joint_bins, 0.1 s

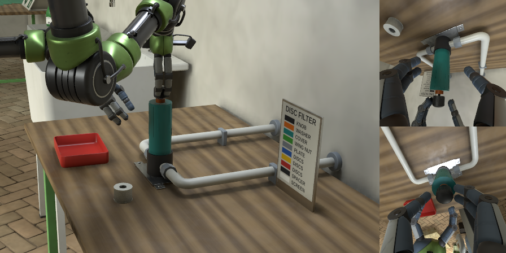R joints -27 6 109 23 -82 147, 473 29 234, 0 0 -100, -44 -90 0, 44, tips 0 -32 146, 12 30 147, -12 30 147. L joints -25 -29 121 -35 -50 -84, 406 92 167, 43 -44 -79, 71 71 0, 84, tips 0 51 145, 12 -50 147, -12 -50 147. Torso joints 733. Base. Camera -310 -1112 594, 58 75 -32, 80 -60 3

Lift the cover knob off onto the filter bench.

128 128 128 128 128 128 84 128 132 128 128 125 128 128 124 128 128 128 128 128 128 128 171 128 128 128 128 128 128 128 128 128 128 128 128 128
